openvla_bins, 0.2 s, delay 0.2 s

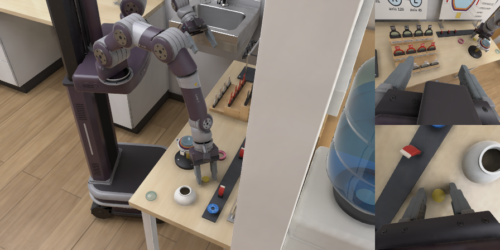R 68 190 1331, 11 91 40, -95 21 -22, 48. L 73 -328 1560, 46 87 -15, -79 33 -51, 94. Base. Camera 1062, -1 -73 -68

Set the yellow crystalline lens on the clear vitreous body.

128 128 128 128 128 128 64 128 128 128 128 128 128 255 128 128 128
